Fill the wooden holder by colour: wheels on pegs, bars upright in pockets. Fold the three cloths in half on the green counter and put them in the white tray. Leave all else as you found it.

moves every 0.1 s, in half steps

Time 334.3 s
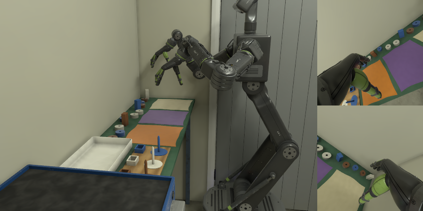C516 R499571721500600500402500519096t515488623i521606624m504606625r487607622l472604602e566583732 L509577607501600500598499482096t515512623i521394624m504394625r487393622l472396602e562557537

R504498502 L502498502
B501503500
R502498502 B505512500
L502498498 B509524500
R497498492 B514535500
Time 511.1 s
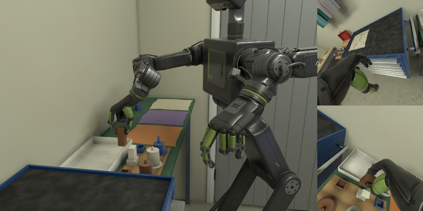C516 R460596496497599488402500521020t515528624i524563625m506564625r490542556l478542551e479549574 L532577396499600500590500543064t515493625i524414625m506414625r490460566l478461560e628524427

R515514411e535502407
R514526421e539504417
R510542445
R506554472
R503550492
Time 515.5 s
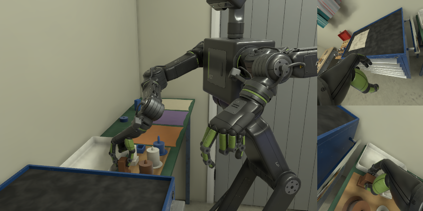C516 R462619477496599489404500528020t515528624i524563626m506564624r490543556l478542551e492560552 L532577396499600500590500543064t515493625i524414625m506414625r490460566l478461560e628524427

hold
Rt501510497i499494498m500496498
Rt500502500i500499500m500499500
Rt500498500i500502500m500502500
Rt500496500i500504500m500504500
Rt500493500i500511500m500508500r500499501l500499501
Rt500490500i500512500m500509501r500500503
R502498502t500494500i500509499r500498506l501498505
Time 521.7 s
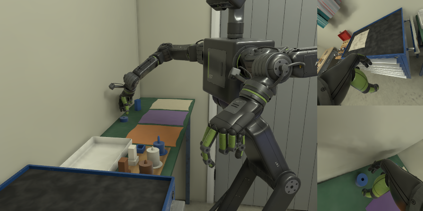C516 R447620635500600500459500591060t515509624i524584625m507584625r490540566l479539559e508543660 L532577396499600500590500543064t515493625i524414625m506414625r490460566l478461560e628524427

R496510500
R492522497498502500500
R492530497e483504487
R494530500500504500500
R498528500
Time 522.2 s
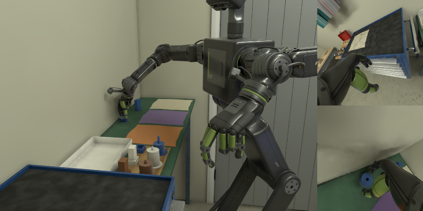C516 R445627634500600500461500592060t515509624i524584625m507584625r490540566l479539559e505544658 L532577396499600500590500543064t515493625i524414625m506414625r490460566l478461560e628524427

R500528502500502500500
R500516500
R502504502
hold
hold
Rt500506500i500495500m500495500
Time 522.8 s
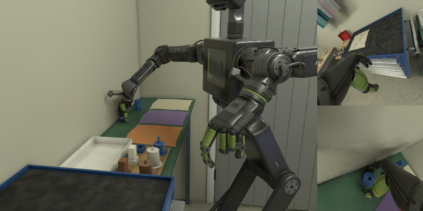C516 R445630634500600500462500592060t515509624i524584625m507584625r490540566l479539559e504545657 L532577396499600500590500543064t515493625i524414625m506414625r490460566l478461560e628524427

hold
Ri500495500m500495500
Rt500504500i500495500m500495500
Rt500504500i500495500m500495500
Ri500495500m500494500
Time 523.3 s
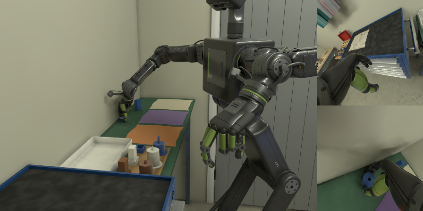C516 R445630634500600500462500592045t515516624i524577625m507577626r490540566l479539559e504545657 L532577396499600500590500543064t515493625i524414625m506414625r490460566l478461560e628524427

Rt500504500i500495500m500494500
Rt500499500i500495500m500500499
Rt500504499i500499500m500498499
Rt501510499i499498500m500496499r500500498l500500498
Rt501515497i499497499m499494498r500500497l501500497
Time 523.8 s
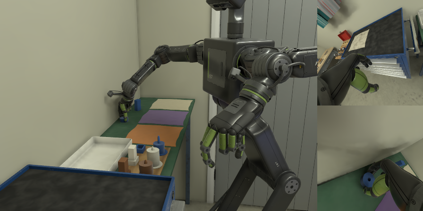C516 R445630634500600500462500592042t515517624i524574626m507575625r490540565l478539559e504545657 L532577396499600500590500543064t515493625i524414625m506414625r490460566l478461560e628524427

Rt501514498i499495499m499493498
Rt501514498i500493499m500492498r500500497l501501497
Rt500513498r500500497
Rl500500498
Ri499494499r500500497l500500498
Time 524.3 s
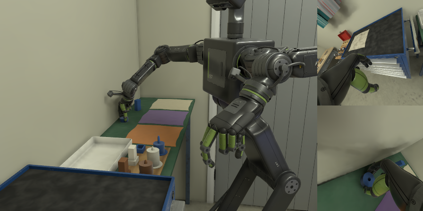C516 R445630634500600500462500592041t515518624i524574625m507574625r490540561l479540555e504545657 L532577396499600500590500543064t515493625i524414625m506414625r490460566l478461560e628524427

hold
R502496500r500501497l500501498
R504486498
R506472498
R510454497r499501498l500501498
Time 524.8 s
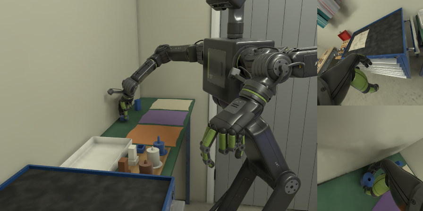C516 R445626634500600500462500592041t515518624i524574625m507574625r491541558l479541552e505544658 L532577396499600500590500543064t515493625i524414625m506414625r490460566l478461560e628524427

R517440491
R523428484
R530424474
R533428460
R532438446500498500500e489480493
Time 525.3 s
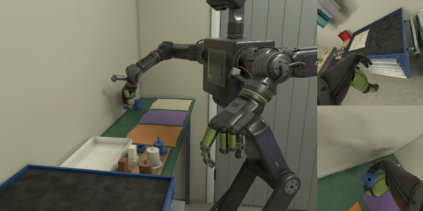C516 R453608626500600499462500592041t515518624i524574625m507574625r490542556l478542551e509540661 L532577396499600500590500543064t515493625i524414625m506414625r490460566l478461560e628524427

R528454430500486500500
R520468421500472498500
R515476415500466498500
R513482413500464500500
R513488411500462500500e461494465
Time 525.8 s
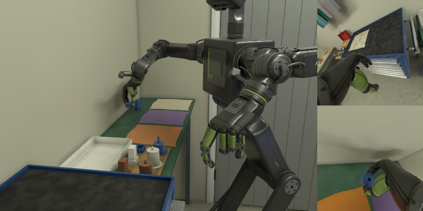C516 R457600604500600500438500579041t515518624i524574625m507574625r490542556l478542551e501538655 L532577396499600500590500543064t515493625i524414625m506414625r490460566l478461560e628524427

R513492411498462500500e459490459
R515492413498464500500
R517492413498464500500
R521494413500462500500
R525494416500462500500e462494449
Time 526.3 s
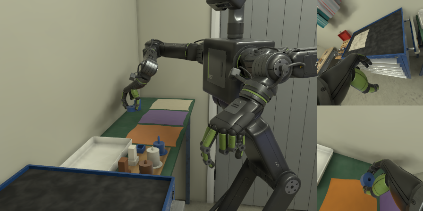C516 R462599580500600500415500553041t515518624i524574625m507574625r490542556l478542551e490536643 L532577396499600500590500543064t515493625i524414625m506414625r490460566l478461560e628524427

R533496416498462500500e466494447
R537496419498464500500e466494445
R540496421498464500500
R542496423498462500500
R546498423500462500500
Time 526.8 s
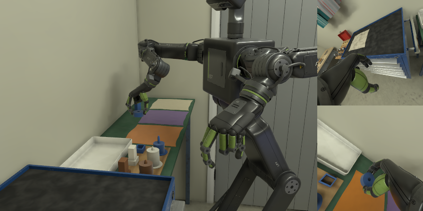C516 R472598558500600500402500521041t515518624i524574625m507574625r490542556l478542551e482535628 L532577396499600500590500543064t515493625i524414625m506414625r490460566l478461560e628524427

R548500426500464500500e475500432
R548502426498464500500e477498432
R548506428498464500500e481502432
R550510428498462500500e485508431
R550518430500464500500e488516429
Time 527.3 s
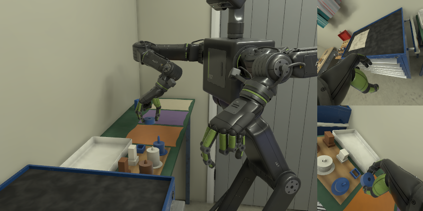C516 R485600537500600500401500486041t515518624i524574625m507574625r490542556l478542551e476536609 L532577396499600500590500543064t515493625i524414625m506414625r490460566l478461560e628524427

R543520439500474500500e491516433 Le500506498
R536522453498484498500e496518444
R527518466498492500500 Le500492500
R518516479
R511508491
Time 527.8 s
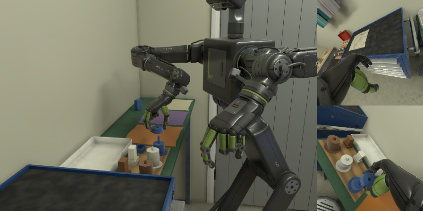C516 R493606526500600500403500476041t515518624i524574625m507574625r490542556l478542551e475540595 L532577396500600500590500543064t515493625i524414625m506414625r490460566l478461560e628524427

R504502498
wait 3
R502498502
hold
R504498504
hold
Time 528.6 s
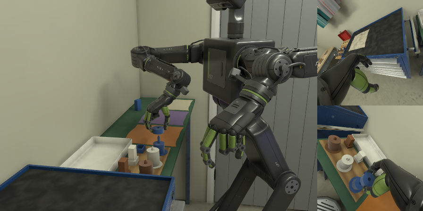C516 R493606526500600500403500476041t515518624i524574625m507574625r490542556l478542551e475541594 L532577396499600500590500543064t515493625i524414625m506414625r490460566l478461560e628524427

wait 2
R502500502
R502504504
R502508504
R504510504
R504510502
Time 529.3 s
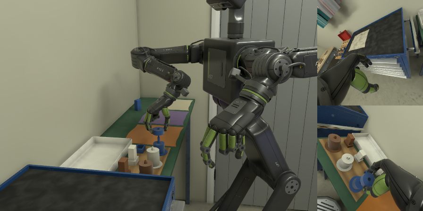C516 R493608527500600500403500476041t515518624i524574625m507574625r490542556l478542551e475542594 L532577396499600500590500543064t515493625i524414625m506414625r490460566l478461560e628524427

R502510502
R500510502
R500510502
R502510502
R502510502
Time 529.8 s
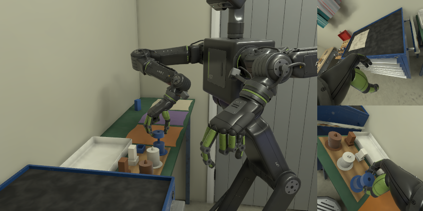C516 R493611526500600500403500476041t515518624i524574625m507574625r490542556l478542551e475544594 L532577396499600500590500543064t515493625i524414625m506414625r490460566l478461560e628524427

R502510502
R502510502
R502508502
R502508502
R502510502
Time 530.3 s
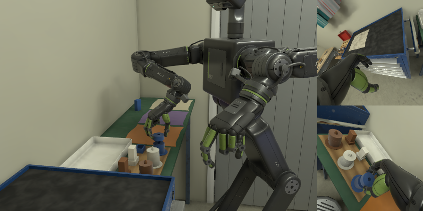C516 R493614526500600500403500476041t515518624i524574625m507574625r490542556l478542551e476547594 L532577396499600500590500543064t515493625i524414625m506414625r490460566l478461560e628524427

R502510502
R502510502
R502510502
R500508502
hold
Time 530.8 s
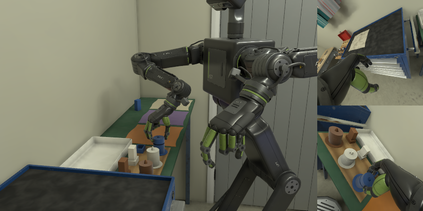C516 R493617526500600500403500476041t515518624i524574625m507574625r490542556l478542551e476549593 L532577396499600500590500543064t515493625i524414625m506414625r490460566l478461560e628524427

R502500504
hold
hold
Rt500509499i499496499m500495499r500501500
Rt500502500i500499500m500499500r500501500
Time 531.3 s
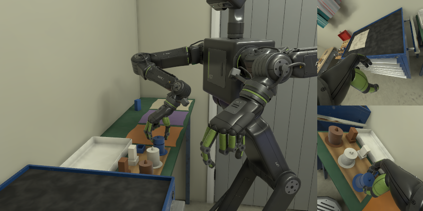C516 R493617527500600500403500476041t515518624i524574625m507574625r490542556l478542551e476549593 L532577396499600500590500543064t515493625i524414625m506414625r490460566l478461560e628524427

Rt500498500i500502500m500502500r500499500
Rt500497500i500504500m500504500r500499500
Rt500494500i500508500m500507500r500499501l500500501
Rt500491500i500510500m500509500r500499504l500499504
Rt500494500i500507500l501497504
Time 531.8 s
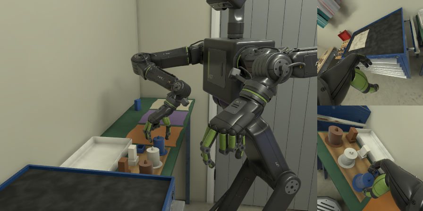C516 R493617527500600500403500476058t515510625i524583626m507583626r490541559l478541553e476549593 L532577396499600500590500543064t515493625i524414625m506414625r490460566l478461560e628524427

Rr500499507l501498505
Rm500501500l500500503
Rr500500504l500500503
Rr500500502
Rr500500502l500500502
hold
Rl501500501
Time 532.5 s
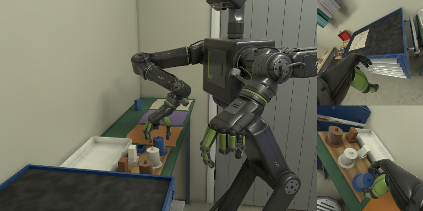C516 R493617527500600500403500476061t515508624i524585625m507585625r490540566l478539559e476549594 L532577396499600500590500543064t515493625i524414625m506414625r490460566l478461560e628524427

hold
R502494502
R500480502e498482498
R500464504e496472502
R500446506e498464506
R495436516e498458522
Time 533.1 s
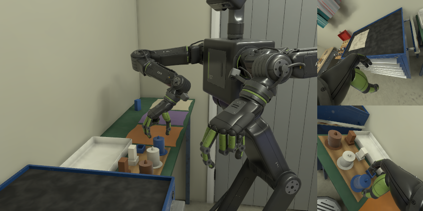C516 R493610527500600500403500476061t515508624i524585625m507585625r490540566l479539559e475544594 L532577396500600500591500543064t515493625i524414625m506414625r490460566l478461560e628524427

R473438534
R454452555
R439470567500504500500
R434488573500508500500
R436496577500512500500e527486594
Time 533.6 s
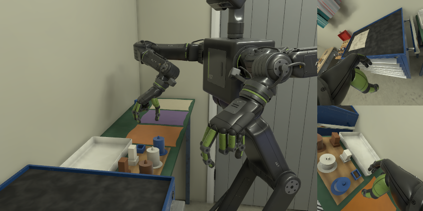C516 R481600540500600500402500479061t515508624i524585625m507585625r490540566l479539559e478536616 L532577396499600500591500543064t515493625i524414625m506414625r490460566l478461560e628524427

R439496581500516500500e533488591
R445498584500518500500e537494585
R447498588500518500500e542498584
R451498590500518500500e546500580
R457500591500518500500e550504574
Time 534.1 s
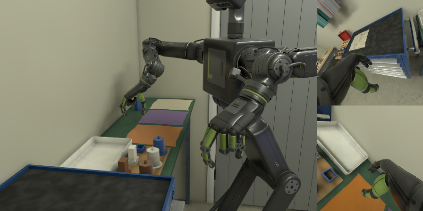C516 R465600563500600500400500494061t515508624i524585625m507585625r490540566l479539559e488534640 L532577396499600500590501543064t515493625i524414625m506414625r490460566l478461560e628524427

R465498593500518500500e555502571
R470498598502518500500e559504567
R478498599502516502500e563506565
R486500601500516502500e571508564
R492498604500518500500
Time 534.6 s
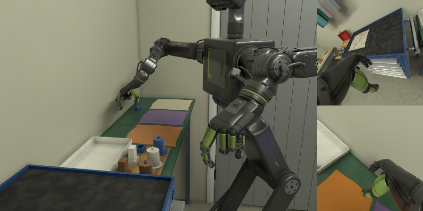C516 R457600589500600500400500510061t515508624i524585625m507585625r490540566l479539559e505535658 L532577396499600500590500543064t515493625i524414625m506414625r490460566l478461560e628524427

R496498602500518500500
R500498602500518500500
R504500603500518500500
R506500601500516500500
R508500601502516500500
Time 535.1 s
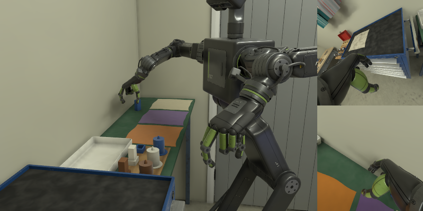C516 R457600613500600499403500525061t515508624i524585625m507585625r490540566l479539559e527539671 L532577396499600500590500543064t515493625i524414625m506414625r490460566l478461560e628524427

R508500601502518500500
R508500599500518500500
R508500599500518500500e567514511
R508500601500518500500e565518509
R508500599500518500500
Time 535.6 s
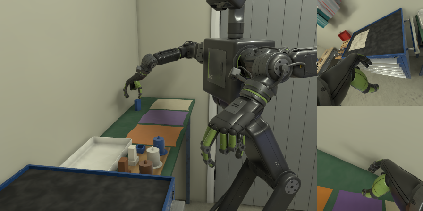C516 R459600643500600499409500541061t515508624i524585625m507585625r490540566l479539559e546543675 L533577396499600500590501543064t515493625i524414625m506414625r490460566l478461560e628524427

R510502601500518500500
R510506601502516500500
R508510601502516500500
R504516597500512500500e526508498
R501522592500508500500e518508499
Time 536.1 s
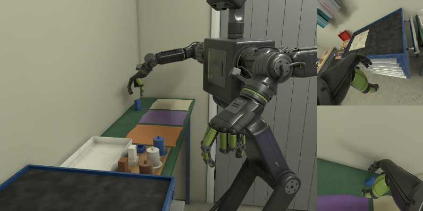C516 R462602670500600499416501554061t515508624i524585625m507585625r490540566l479539559e556544676 L533577396499600500590501543064t515493625i524414625m506414625r490460566l478461560e628524427

R500528580e508504499
R497528564
R494524546
R496520530
hold
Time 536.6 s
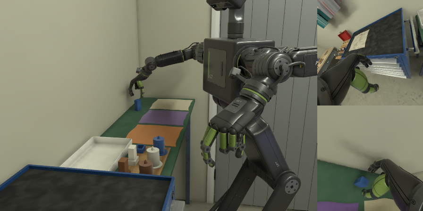C516 R461610686500600499417501555061t515508624i524585625m507585625r490540566l479539559e556544675 L533577396499600500590501543064t515493625i524414625m506414625r490460566l478461560e628524427

hold
hold
hold
R498498500
Rt500502500i500498500m500497500
R500510498t500505500i500495500m500495500
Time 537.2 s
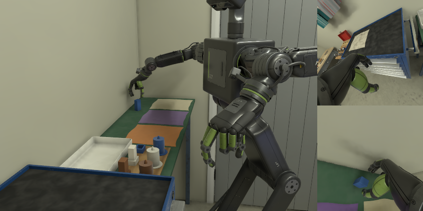C516 R461610686500600500417500555060t515509624i524584625m507584625r490540566l479539559e556544676 L533577396499600500590501543064t515493625i524414625m506414625r490460566l478461560e628524427

R502524498m500495500
R502532498t500505500i500495500m500495500
R502532498t500504500i500495500m500495500
R502534498t500504500i500495500m500496500
R500532498t500504500i500497500
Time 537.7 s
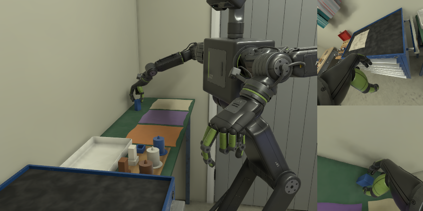C516 R461619686500600500417500555045t515516624i524576626m507576625r490540566l479539559e554544676 L533577396499600500590501543064t515493625i524414625m506414625r490460566l478461560e628524427

R498522500i500498500m500498500
R500508500t500501500m500499500
Rt500501500
hold
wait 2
R498500498
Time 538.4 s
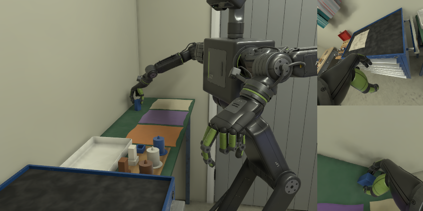C516 R461621686500600500417500555041t515518624i524575626m507575625r490540566l479539559e553544676 L533577396499600500590501543064t515493625i524414625m506414625r490460566l478461560e628524427

R496500498
hold
hold
R500498498t500502500i500497500m500497500
Rt500505500i500495500m500495500
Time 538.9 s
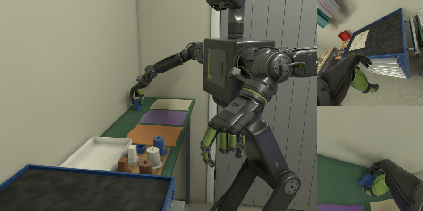C516 R461621686500600500417500555039t515519624i524573626m507574625r490540566l479539559e552544676 L533577396499600500590501543064t515493625i524414625m506414625r490460566l478461560e628524427

Ri500495500m500495500
Rt500505500i500494500m500495500
Rt500504500i500494500m500495500
Rt500504500i500494500m500495500
Rt500505500i500494500m500495500
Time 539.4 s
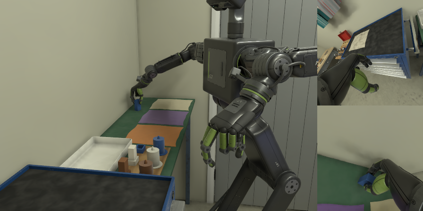C516 R461621686500600500417500555024t515526625i524565626m507566625r490540566l479539559e552544676 L533577396499600500590501543064t515493625i524414625m506414625r490460566l478461560e628524427

Rt500505500i500494500m500495500
Rt499500500i500499500m500494500
Rt500505499i499497499m500498499
Rt501513497i499494498m499496498r500501498l500500498
Rt502520494i499492497m499494496r500500497
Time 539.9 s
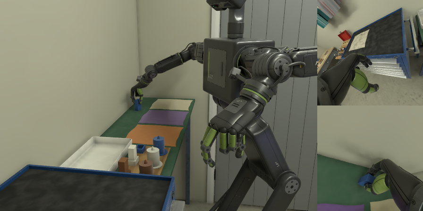C516 R461621686500600500417500555021t515527625i524562626m506563626r490540565l479539558e552544676 L533577396499600500590501543064t515493625i524414625m506414625r490460566l478461560e628524427

Ri499491497l501500497
Rt502519494i499490497m500491496r500500497
Ri498489497r500500497l501501498
Rr500500497l500500498
Rm499491497r500500497l500500498
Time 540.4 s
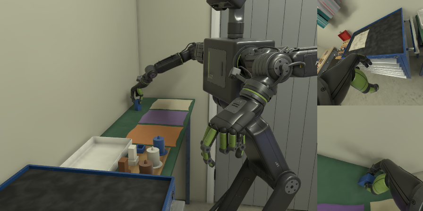C516 R461621686500600500417500555020t515528624i524562626m507563625r490540561l479540555e552544676 L533577396499600500590501543064t515493625i524414625m506414625r490460566l478461560e628524427

hold
R500490498r500501497l500501498e506506500
R500474498e514508499 Le500500500
R502454496
R503438490r500501498l500501498
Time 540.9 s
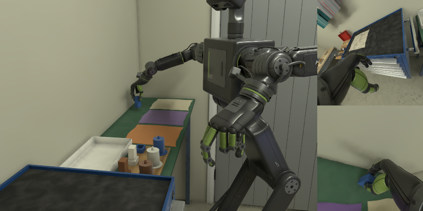C516 R461614685500600500417500555020t515528624i524562626m506563625r490541558l479541552e555545675 L533577396499600500590501543064t515493625i524414625m506414625r490460566l478461560e628524427

R504432474
R506426454
R504440430r499501499
R501466414500498500500e494502500
R496484403500494500500e480502500
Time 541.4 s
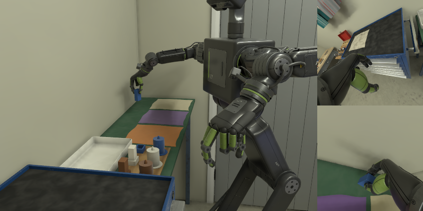C516 R462600668500600500416500554020t515528624i524562626m506563625r490542556l478541551e557544675 L533577396499600500590501543064t515493625i524414625m506414625r490460566l478461560e628524427

R492490403500492500500e472496502
R492494403500492500500e460494499
R492496403500492500500e452494498
R492496403500490500500
R492496401500490498500
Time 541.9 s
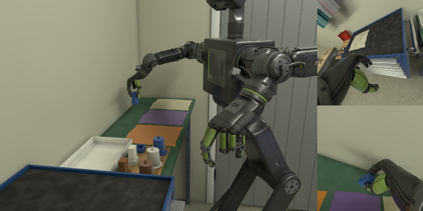C516 R460599642499600500412499547020t515528624i524562626m506563625r490542556l478541551e546543675 L533577396499600500590501543064t515493625i524414625m506414625r490460566l478461560e628524427

R492496403498492498500
R492496403498492500500
R494496401500492500500
R494496403500492500500
R496498403500490500500
